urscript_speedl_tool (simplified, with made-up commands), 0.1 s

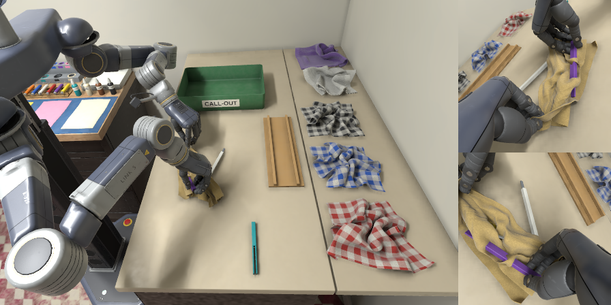R -146 614 511, -22 97 -12, 85 25 45, 5, tips 15 36 125, 21 57 126, 3 56 126, -13 48 121, -27 50 109. L -176 607 679, 1 99 -12, -84 7 53, 0, tips 14 -44 123, 22 -52 126, 2 -49 127, -12 -47 121, -28 -49 109. Base. Camera 641, -5 70 72, 100 7 0

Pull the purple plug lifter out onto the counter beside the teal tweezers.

right: speedl(in_tool([-0.014, -0.011, -0.020, -0.05, 0.00, 0.06]), a=5)
right: rq_move(255)
right: set_thumb([0.000, 0.000, 0.000])
right: set_index([0.000, 0.000, 0.000])
right: set_middle([0.000, 0.000, 0.000])
right: set_ring([0.000, 0.000, 0.000])
right: set_little([0.000, 0.000, 0.000])
left: speedl(in_tool([0.000, 0.000, 0.000, 0.00, 0.00, 0.00]), a=5)
left: rq_move(255)
left: set_thumb([0.000, 0.000, 0.000])
left: set_index([0.000, 0.000, 0.000])
left: set_middle([0.000, 0.000, 0.000])
left: set_ring([0.000, 0.000, 0.000])
left: set_little([0.000, 0.000, 0.000])
set_base([0.000, 0.000, 0.00])
